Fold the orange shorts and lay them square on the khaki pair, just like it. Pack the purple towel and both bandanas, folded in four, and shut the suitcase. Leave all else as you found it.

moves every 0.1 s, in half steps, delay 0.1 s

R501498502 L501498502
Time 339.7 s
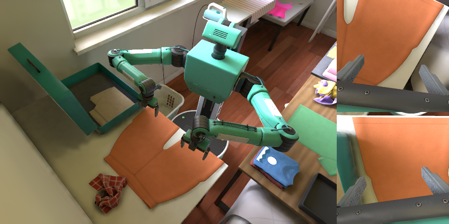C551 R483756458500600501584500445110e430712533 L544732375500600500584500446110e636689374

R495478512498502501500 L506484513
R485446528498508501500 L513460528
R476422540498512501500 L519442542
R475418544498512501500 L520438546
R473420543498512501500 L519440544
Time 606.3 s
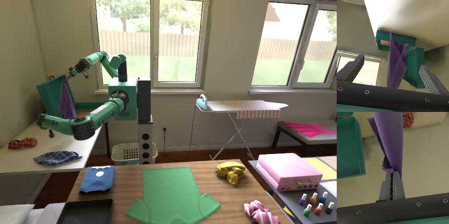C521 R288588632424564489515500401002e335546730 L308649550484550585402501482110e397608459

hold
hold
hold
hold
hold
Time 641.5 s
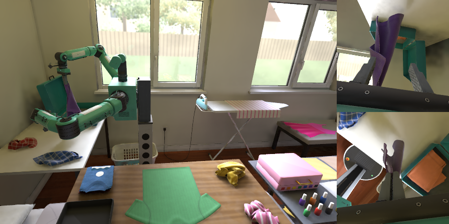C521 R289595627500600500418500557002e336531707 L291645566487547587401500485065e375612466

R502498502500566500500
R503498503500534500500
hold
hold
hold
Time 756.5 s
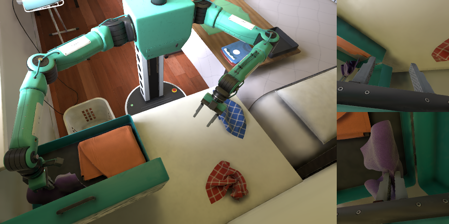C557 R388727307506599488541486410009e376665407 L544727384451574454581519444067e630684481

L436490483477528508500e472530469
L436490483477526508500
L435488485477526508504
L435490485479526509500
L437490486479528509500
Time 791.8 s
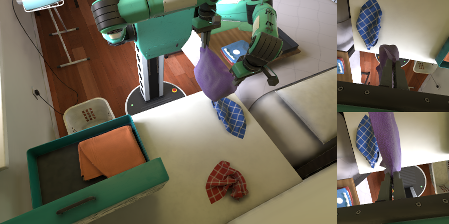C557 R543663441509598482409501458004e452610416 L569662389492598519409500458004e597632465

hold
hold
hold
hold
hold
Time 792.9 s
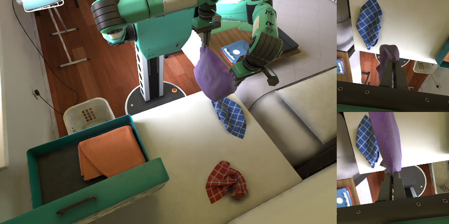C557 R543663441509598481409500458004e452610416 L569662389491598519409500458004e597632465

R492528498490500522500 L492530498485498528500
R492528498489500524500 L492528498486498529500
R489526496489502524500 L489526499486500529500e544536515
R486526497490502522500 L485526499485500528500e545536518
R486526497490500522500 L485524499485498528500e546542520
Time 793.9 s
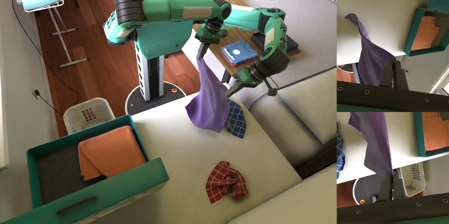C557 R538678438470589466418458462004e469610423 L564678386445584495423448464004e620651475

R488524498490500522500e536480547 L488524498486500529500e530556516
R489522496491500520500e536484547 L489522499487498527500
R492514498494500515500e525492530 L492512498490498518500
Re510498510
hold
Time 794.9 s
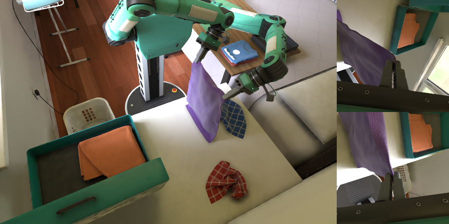C557 R536683438456581460426443466004e477605434 L562683386430570486436430470004e628663480

L496500500499502502500
hold
L497498501
hold
hold
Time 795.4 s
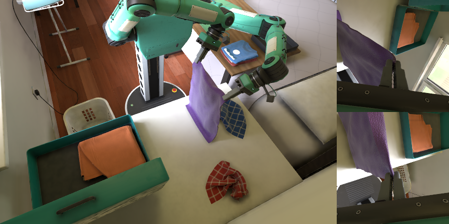C557 R537683438456581460426443466004e478605434 L562683385429570486436429471004e628664480

hold
hold
hold
hold
hold
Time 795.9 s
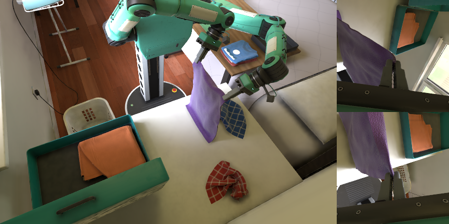C557 R537683438456581460426443466004e478605434 L562683385429570486436429471004e628664480

hold
hold
hold
hold
hold
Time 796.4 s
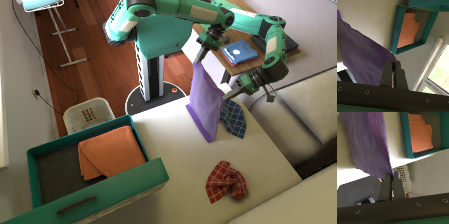C557 R537683438456581460426443466004e478605434 L562683385429570486436429471004e628664480

hold
hold
hold
hold
hold
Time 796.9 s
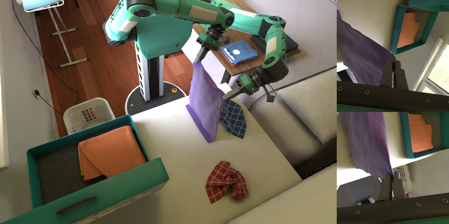C557 R537683438456581460426443466004e478605434 L562683385429570486436429471004e628664480

hold
hold
hold
hold
hold
hold
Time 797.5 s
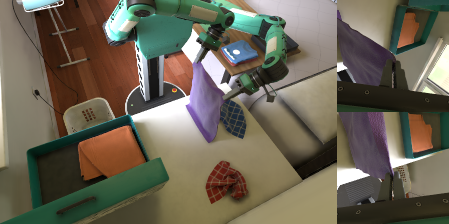C557 R537683438456581460426443466004e478605434 L562683385429570486436429471004e628664480

hold
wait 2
R511484508502500496500 L513482509505500491500
R528468515503500495500 L529466518508500481500
R537460520502502492500 L536456522510500478500
R536460522502500492500 L536458522510500478500
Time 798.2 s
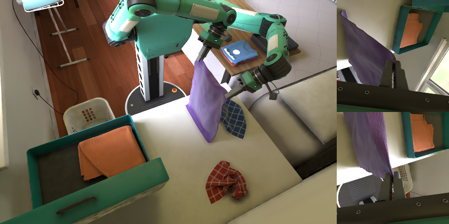C557 R540680439458582461424445465004e478605435 L565680387434574489432434469004e627660480

R535460519504500493500 L535460519510500478500e483452498
R532464517503500495500 L534464516510500478500
R519482511 L521480511506500485500
R506502506 L506500506
R497512501 L497510501501500498500
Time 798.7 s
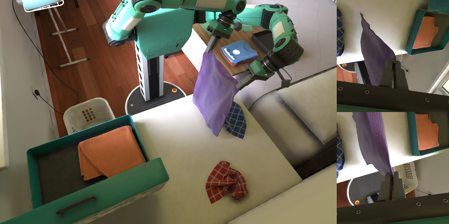C557 R548671443462585463421450464004e482604439 L575671391447585495422449464004e625650481

R496512500501500498500 L496510500
R496510500 L495510502
R493510501 L495512502
R484514496 L483514498
R474518490 L471518491
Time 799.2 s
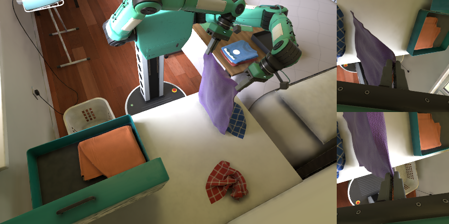C557 R548675443463585464421450464004e482605438 L574675391448585495421450464004e625651481

R465520485 L463520484501500498500e484502480
R462518486 L463518484
R464514487 L466512488
R466512488 L466512488
R466510488 L466510488
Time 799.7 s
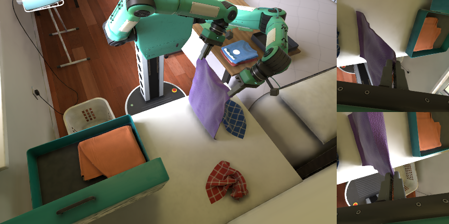C557 R541680440463585464421450464004e476605433 L567680388448586495421450464004e622652477

R464508487 L464510487
R465508485 L464510487
R465510485 L465510485e479500480
R460516485 L460514485e478500479
R455518482 L457518483e475506475
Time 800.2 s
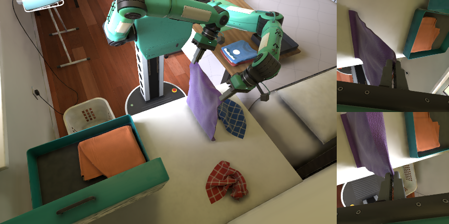C557 R533683436463585464421450464004e469605429 L559682384448585495421450463004e618653472

R453520481 L455522482e474512472
R453522481 L455522482e472510471
R455522482 L455520482e471510470
R455524482 L455522482e471512473
R455530482 L455530482e471516473
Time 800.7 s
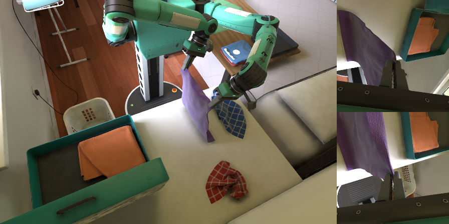C557 R521689430463585464421450464004e460605424 L547689379448586496421451463004e612655466

R455536482 L455538482e471520473
R455540482 L455542482e470520472
R455542482 L455542482
R457542483e477514480 L455542482
R457542483e478514481 L456542485
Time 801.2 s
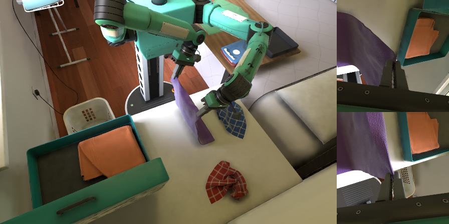C557 R510699425463585464421450464004e453608418 L536699373448586496421451463004e605659459

R460546485 L459546487
R464550487 L464550487
R468552487 L468552487
R468552487 L470554488e472528480
R468552487 L467552489e471526482
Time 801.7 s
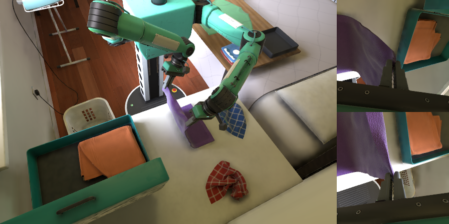C557 R500712421463585464421450464004e448613413 L526712369448586495421451463004e598666453

R469548490 L469548490e471528482
R481532494500500500500 L481530494e478524486
L494512499e489510494
hold
hold
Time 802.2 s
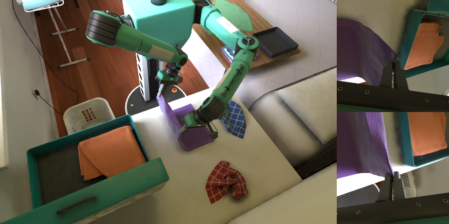C557 R494722418463585464421450464004e447617409 L520722366449586495421451463004e593671450

hold
R499498502
hold
hold
hold
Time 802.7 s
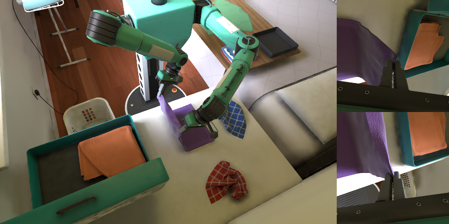C557 R494722418463585464421450464004e447617409 L520722366449586495421451463004e593671450

hold
hold
hold
hold
hold
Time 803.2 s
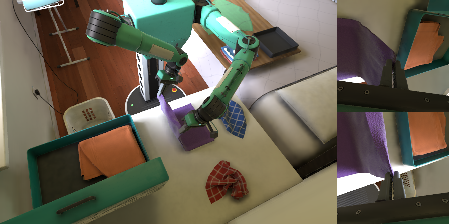C557 R494722418463585464421450464004e447617409 L520722366449586495421451464004e593671450

hold
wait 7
R515514510 L518514510
R532530517 L534530514500500500500
R541538520 L545538518
R542538519 L545538518499500502500
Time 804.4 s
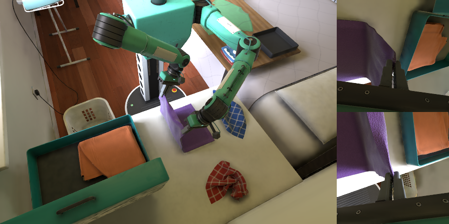C557 R497725419463585464421450464004e453619408 L523725367449586495421451463004e596673452

R540538519 L542538519e532522517
R539538521 L541538518e526520514
R539542521 L540542519e526524514
R541548520 L543548521e524528518
R543550521 L543550521e526528519
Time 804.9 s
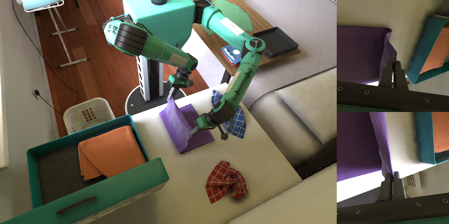C557 R507736424462585464421450464004e469627408 L534736372448585495422450464004e605678457

R543548521 L543548521e524530518
R540548522 L543548521e523530517
R540550522 L540548522e522528519
R540546519505500496500 L539546521501500494500e516518516
R536542517507500492500 L536542517504500489500e507510508
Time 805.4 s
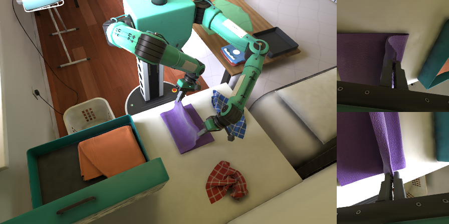C557 R520750430463585464421450464004e485638410 L547750377448585495421450464004e613685463

R532540517508500489500 L533540515503498486500e504506505
R532540517508502489500 L532538517503498486500e504506505
R534538516508502489500 L535538519503498486500e507504508
R533538518507500488500 L533540518502500488500e504506505
R528534515505500491500 L527534513502500492500e503510506
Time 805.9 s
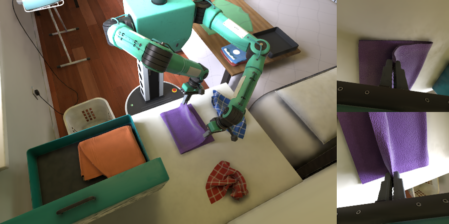C557 R529761434470591471417460462004e491648409 L556761382458591497417460461004e616687465

R521530511e513542493 L519528511e504514502
R517528507e505552487 L516526509e502516505
R514528508e505548491 L513528509e500518504
R508516507e505528496 L509516505
Re503510499
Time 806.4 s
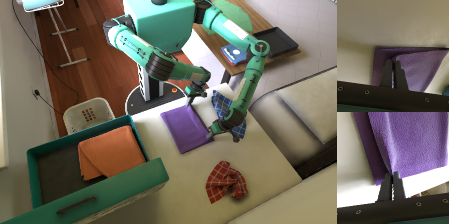C557 R535770437472592472416462461004e494659408 L562770384460592498416462461004e617690467

hold
hold
hold
R498498499
hold
R496498498
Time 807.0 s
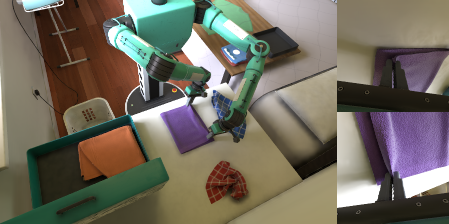C557 R535770437472592472416462461004e495659408 L562770384460592498416462461004e617690467

hold
hold
hold
R504500502 L502500496498500499500
R506502501501500498510 L507502492498500499510
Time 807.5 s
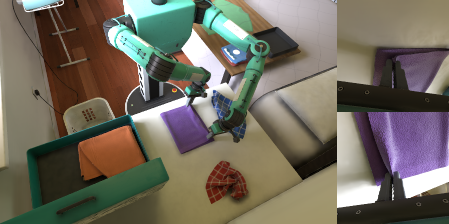C557 R535770436472592472416462461004e494659408 L562770384460592497416462461004e617690467

R507500504501500498506e501514498 L509500496498500499506
R509496505501500498506e497518494 L508496502499500497511
R508494507e501516498 L509494505
R508494507498500499518e501508498 L509494505500500500515
R508494507e505504503 L508494507
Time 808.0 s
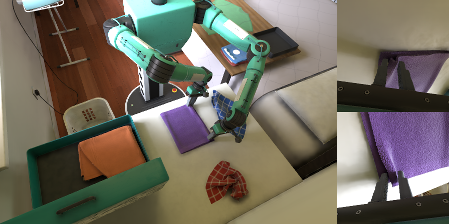C557 R537770437472592473416463461020e495662407 L564770383461592497416463462020e618690468

R509494505500500500510e505504503 L508492507500500500510
R509496505e504504502 L506494506
R507494504500500500510e504504502 L506494506500500500510
R506494506e508500507 L508494507
R508490507e506496506 L511490506
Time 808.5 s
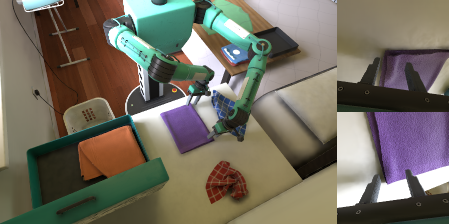C557 R540769438472592472416463461050e496662408 L567769385460592497416462462049e620689469

R510472508 L510472508
R512450507 L510450508
R512440507 L511438506e512468511
R510442508 L512442507e510468508
R504464505 L506464506
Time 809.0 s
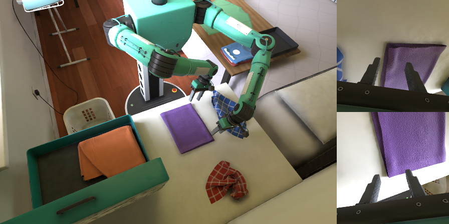C557 R543758440472592472416463461050e496657410 L570758386460592496416462462049e623685472

L501486503
hold
hold
hold
hold
R498498504 L496498503
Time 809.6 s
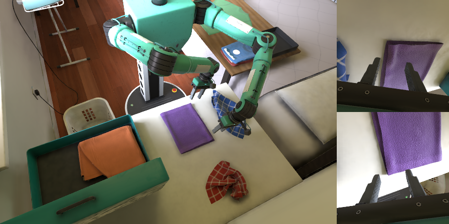C557 R544755440472592472416463461050e496654410 L571756387460592497416462462049e624682473

R498498504
L497496501
L497496501
hold
hold
R476494494505488496500 L496492516505488496500
